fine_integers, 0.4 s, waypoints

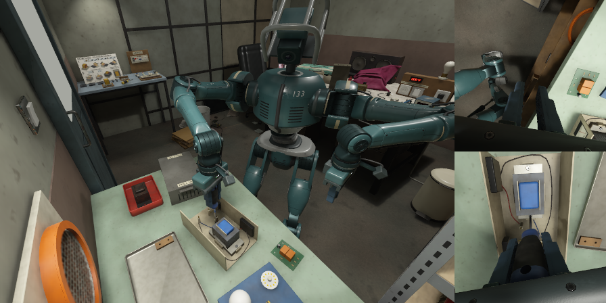R 538 -80 163, 1 1 -100, 99 -15 0, 31. L 369 252 171, 0 0 -100, 95 -32 0, 18. Base. Camera 925 191 662, -73 -40 -56, -47 88 -3
53775,-8042,16316,-23815,-20418,-198,3137,36867,25239,17122,25477,18369,-88,1758,0,0,0

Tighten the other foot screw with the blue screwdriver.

53774,-8021,16733,-23938,-20278,-86,0,36851,25243,17143,25474,18367,-86,1758,-1,5,1
